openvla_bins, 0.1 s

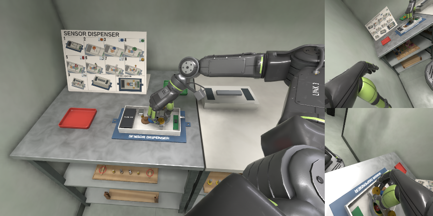R -4 43 611, -1 69 72, -94 25 -25, 18, tips 16 31 124, 25 65 125, 6 63 126, -10 42 56, -22 42 51. L -480 275 100, 0 71 71, 7 71 -70, 96, tips 15 12 123, 21 -106 124, 4 -106 125, -13 -107 122, -28 -104 102. Base. Head -36 45. Camera 1340, 0 -71 -71

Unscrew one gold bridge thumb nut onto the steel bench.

127 128 128 127 102 99 10 127 127 128 128 128 128 128 127 128 128 129 127 128 128 128 128 128 128 128 128 128 255 128 128 128 128 128 128 128 128 128 128 128 128 128 128 128 128 128 128 128 128
